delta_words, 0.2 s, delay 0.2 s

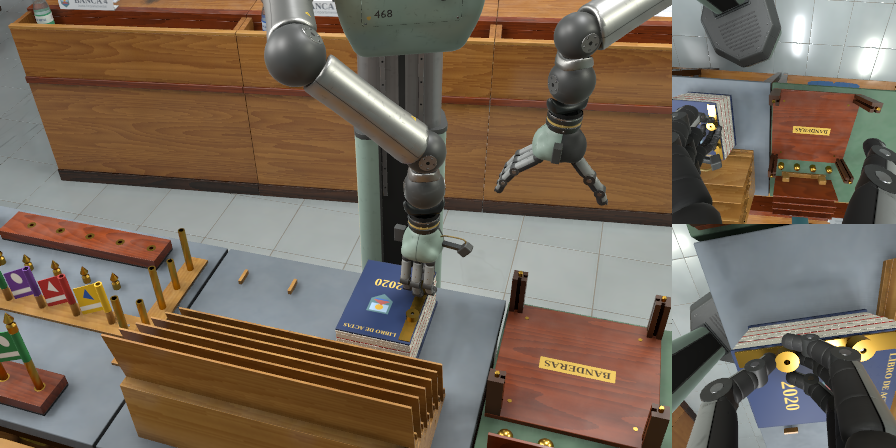R 110 1051 1119, 0 100 -1, -40 -1 -92, 19, tips 0 -16 143, 23 7 143, 0 21 147, -23 8 143. L 346 862 1148, -4 100 2, 94 4 -34, 126, tips 0 93 134, 23 -90 136, 0 -91 136, -23 -91 135. Base. Camera 1165, -4 62 78, 100 6 0

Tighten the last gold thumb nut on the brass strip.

R left 1 up 1 near 3 cw 51 close 15t500511495i500500501m500486496r500501501 L right 0 tipaway 0t500500500i500500500m500501501r500500500 B500500500
